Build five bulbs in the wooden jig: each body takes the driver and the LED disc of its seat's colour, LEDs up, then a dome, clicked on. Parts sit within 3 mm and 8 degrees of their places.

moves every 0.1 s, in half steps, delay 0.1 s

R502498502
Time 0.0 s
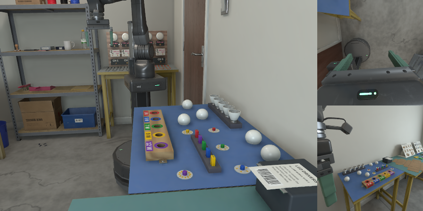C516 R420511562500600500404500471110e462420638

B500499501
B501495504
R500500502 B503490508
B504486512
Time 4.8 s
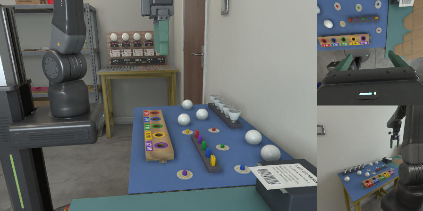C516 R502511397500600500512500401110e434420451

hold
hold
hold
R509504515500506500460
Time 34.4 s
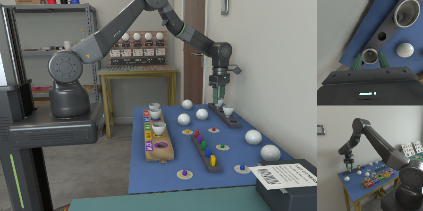C516 R567577510500600500432500426047e493463497

hold
R500488498
R498470498
R493448495
R488432490
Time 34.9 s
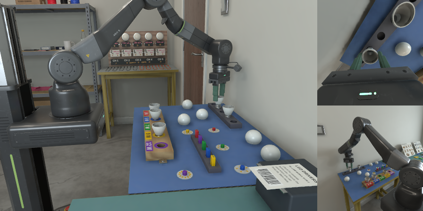C516 R567571510500600500432500426046e491459496

R471438475
R449462455
R432482440
R422494433
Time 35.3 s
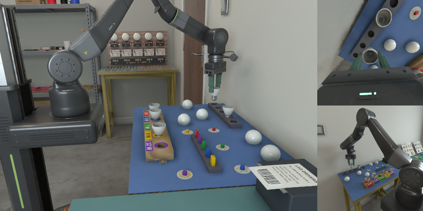C516 R557562501500600500432500426046e482448490

R418500430
R415500428
R416500430
R418500430
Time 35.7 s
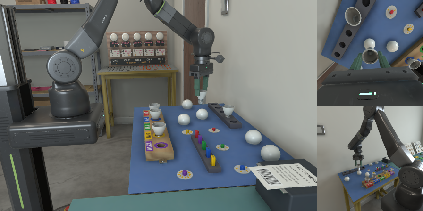C516 R538562486500600500432500426046e472438483

R418500430
R418500430
R418500430
R418500430
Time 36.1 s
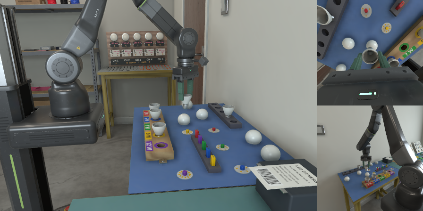C516 R520562471500600500432500426046e463431475

R416500430
R416500430
R423504435
R435510445
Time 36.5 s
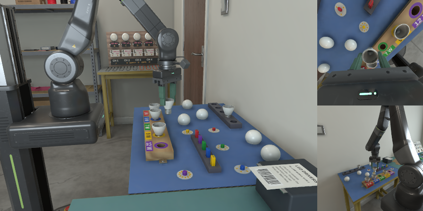C516 R503563456500600500432501426046e454426467

R454520460
R476530480
R491526494
R498512498
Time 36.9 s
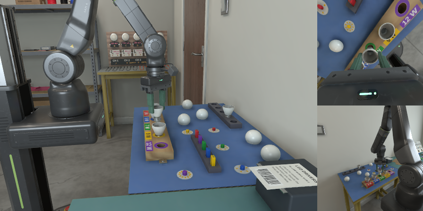C516 R496568450500600500432500426046e457427465

hold
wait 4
R498498502
hold
hold
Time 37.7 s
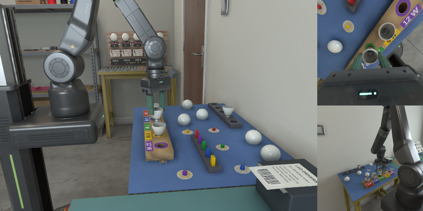C516 R496568450500600500432500426046e457427465

hold
R498512500
R498524498
R500528498
R500526500
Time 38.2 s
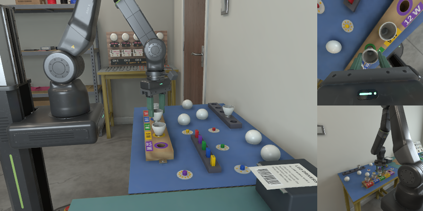C516 R496572450500600500432500426046e462429465

R498522500
R498516500500500500512
R498508500
hold
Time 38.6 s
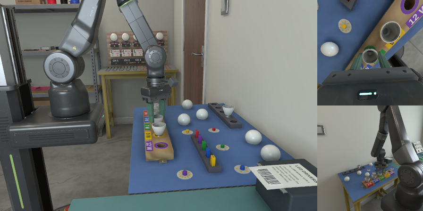C516 R496576450500600500432500426047e466431465

hold
hold
hold
R500496500
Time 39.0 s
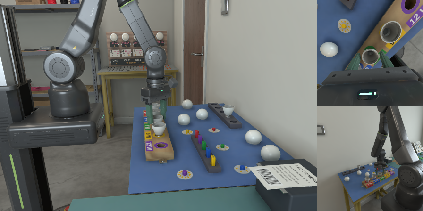C516 R496577450500600500432500426058e466432465

R500480500
R500464502
R511448506
R529444513
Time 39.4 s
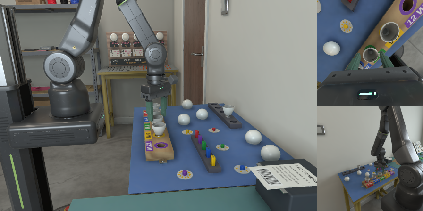C516 R497571450500600500432500426058e459428466

R555458522
R579480532
R591492538
R594496537
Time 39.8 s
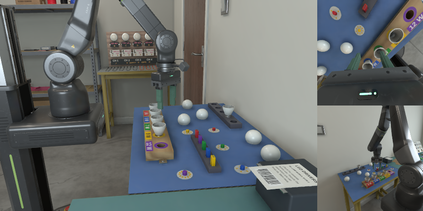C516 R511564456500600500432500426058e461429468

R594498537
R595498539
R595496539
R594496537
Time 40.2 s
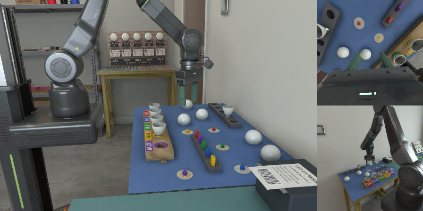C516 R532563464499600500432499426058e473436473

R593496538
R593496540
R593496538
R590498536
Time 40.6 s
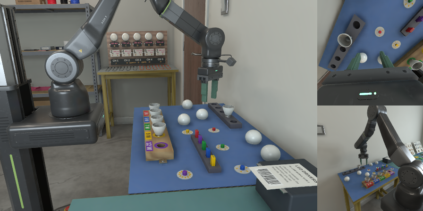C516 R553562473499600500432499426058e484446477

R577504532
R559512523
R535522512
R513528506
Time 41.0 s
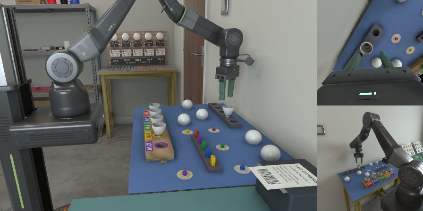C516 R569564479499600500432499426058e493455480

R502518502
R498506500
hold
hold
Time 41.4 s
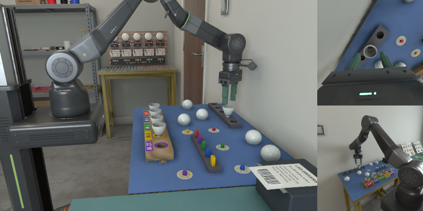C516 R570568479500600500432500426058e494457480

hold
hold
R498498498
hold
R498498498
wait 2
R498508498
R498520498
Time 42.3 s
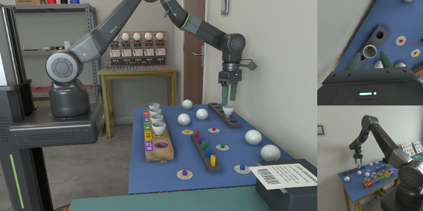C516 R570569479500600500432500426058e494457480

R498528500
R500530500
R500526500
R498518498
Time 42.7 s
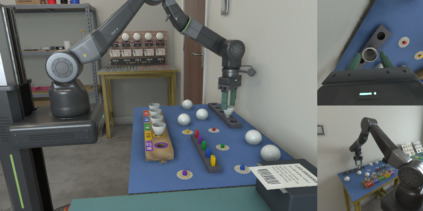C516 R570575479499600500432500426058e496460481

R498508498
hold
hold
R498498500500500500486
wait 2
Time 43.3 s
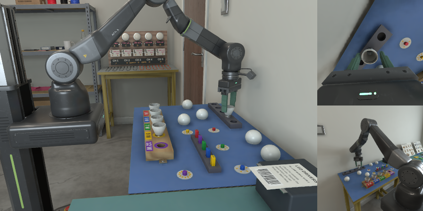C516 R570576479500600500432500426058e497461481

hold
R498498500500500500496
hold
R498490500
R500472498
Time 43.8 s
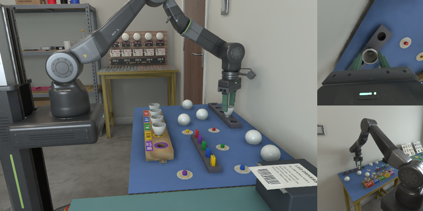C516 R570576479499600500432500426046e496460481

R495452497
R490434492
R476438478
R457458457
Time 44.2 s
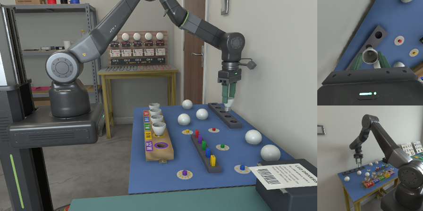C516 R568564477500600500432500426046e491453479

R440480442
R431492434
R428498428
R425500427
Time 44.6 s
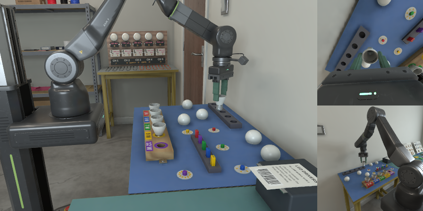C516 R553561463500600500432500426046e482444471

R425500427
R426500428
R426500428
R426500428
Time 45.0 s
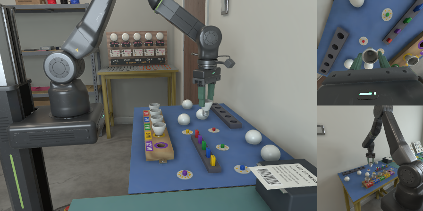C516 R537562447500600500432500426046e474437463

R426500428
R426500428
R426500428
R426500428
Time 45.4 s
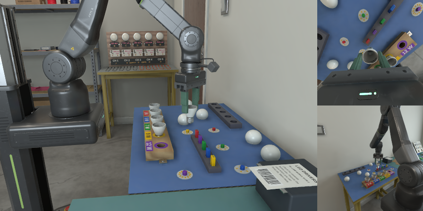C516 R521562431500600500432500426046e467432455

R428500428
R428500428
R433504435
R443510446
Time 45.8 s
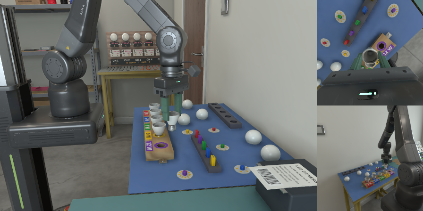C516 R505563415500600500432500426046e460430447

R460520463
R478528482
R491526496
hold
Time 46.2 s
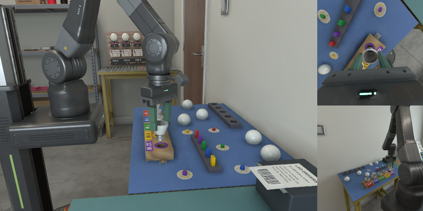C516 R500568410500600500432500426046e462432443

hold
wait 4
R500500502
hold
R498498502
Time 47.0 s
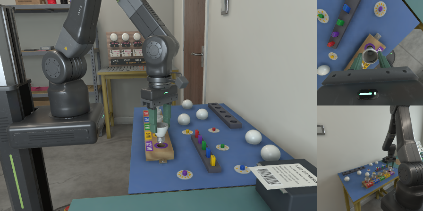C516 R500568410500600500432500426046e462432443

hold
hold
R498512502
R500522502
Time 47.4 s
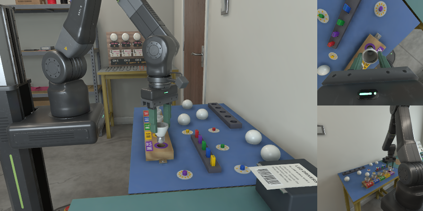C516 R500569410500600500432500426046e463432443

R500526502
R498524500
R498522500
R498516500500500498512
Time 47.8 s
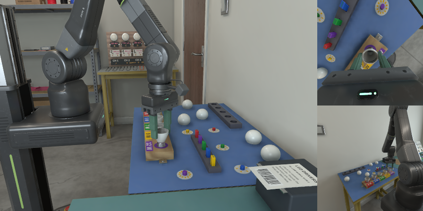C516 R500574410499600500432500426046e467435441

R498508502
hold
hold
R498496500
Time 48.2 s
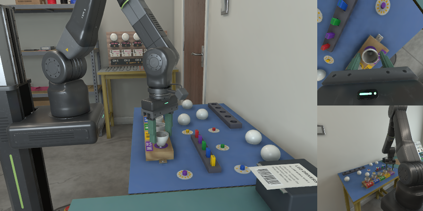C516 R500576410500600500432500426058e468436441

R498480500
R500460500500502500500
R511450494500508500500
R524448485500516500464
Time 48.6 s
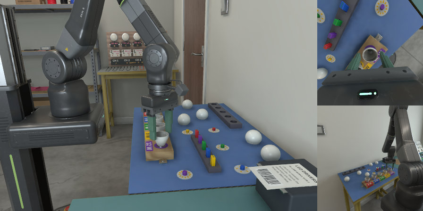C516 R501571410500600500431500427058e463433443

R538466475500524500500
R551488466500530500500
R558504463500534500500
R560506462500536500500
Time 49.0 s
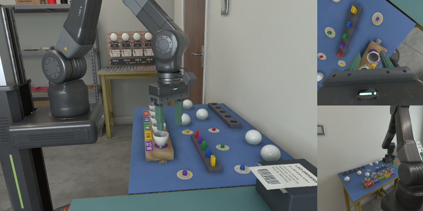C516 R510565404500600500418500442050e467435440

R558506463500538500500
R558508463500538498500
R558508463498536498500
R558508463498534500500
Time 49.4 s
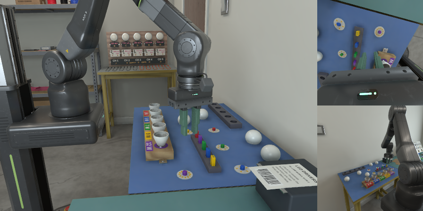C516 R523567395500600500405500468022e475442435

R551512466500532500500
R542520472500526498500
R525526483500516498500
R511530494500508498500
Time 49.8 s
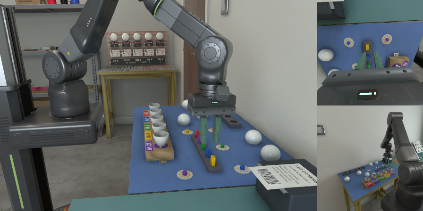C516 R533570388499600500401499488022e481448431

R502520500
hold
hold
hold
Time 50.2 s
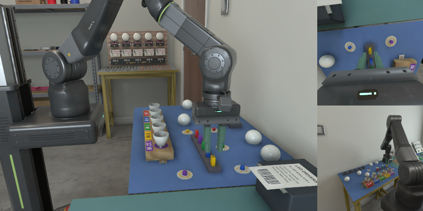C516 R535575387500600500400500491022e483452430

R498508502
R498520502
R498524500
R498520500
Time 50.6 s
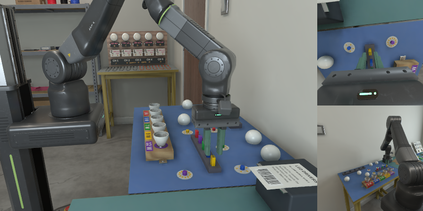C516 R535578387500600500400500491022e484453429

R498510500
R498502502
hold
R498498502500500500486
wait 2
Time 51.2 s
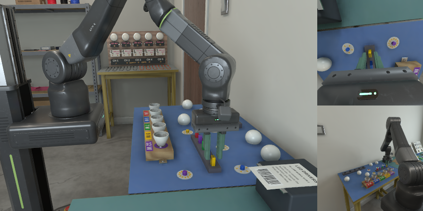C516 R535580387500600500400500491022e486454429

hold
hold
R498498500500500500497
R498488500
R498470502
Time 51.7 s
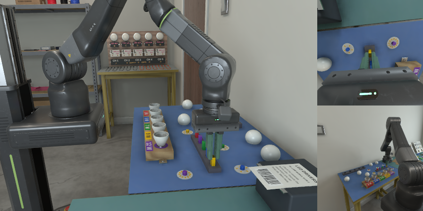C516 R535580387500600500400500491009e485454429

R495446507
R488430512
R473432529
R453452554
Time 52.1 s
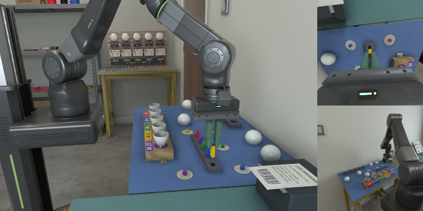C516 R534568389500600500400500491009e478445433

R438470571500498500500
R431480578
R430484580
R430486582500498500500
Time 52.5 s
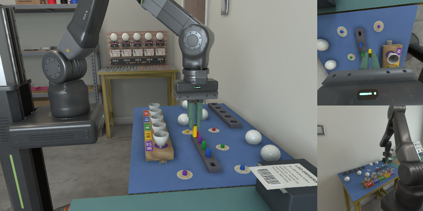C516 R520562404500600500400500490009e467434443

R428486583
R428484581
R434488573500498502500
R445498563
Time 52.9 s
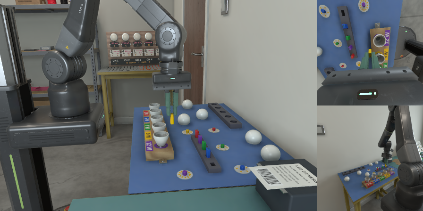C516 R505559422500600500401500489009e455426453

R461512544
R480524522
R494526509
hold
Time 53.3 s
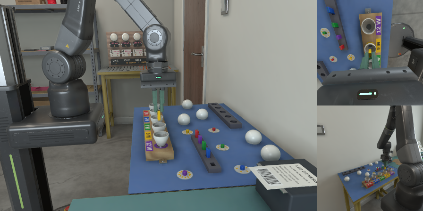C516 R498562430500600500401500488009e455426455

hold
hold
hold
R498516500
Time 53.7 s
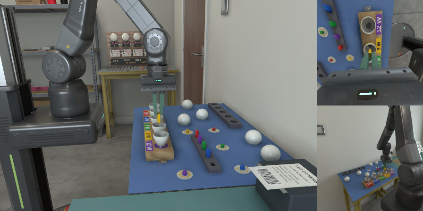C516 R498563430500600500401500488009e455426455

R498534500
R498540500
R500538500
R498532500
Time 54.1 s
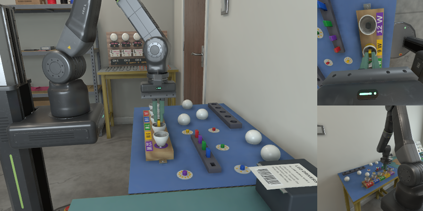C516 R498571430500600500401500489009e463430454

R498522500500500498503
R498510500
R498502500500500500500
hold
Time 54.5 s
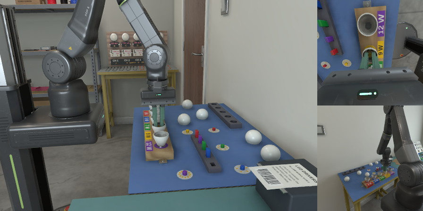C516 R498574430500600500401500489012e466432453

hold
hold
R498496500
R498484500
